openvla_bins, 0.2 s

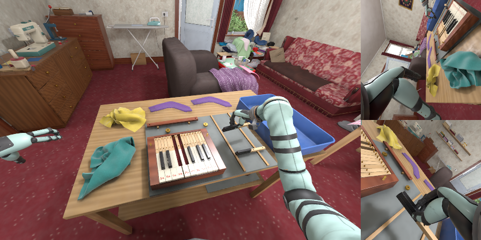R 255 26 610, -6 69 73, -44 -67 60, 6, tips 14 31 104, 19 50 106, 4 48 106. L -410 82 378, -23 31 92, -65 65 -38, 81, tips 13 10 103, 18 -89 104, 3 -90 105. Base. Head -12 33. Camera 548, 4 -73 -69

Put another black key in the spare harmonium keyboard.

97 136 116 129 96 97 0 128 128 128 128 128 128 128 128 128 128 128 128 128 128 128 255 128 128 128 128 128 128 128 128 128 128 128 128 128 128
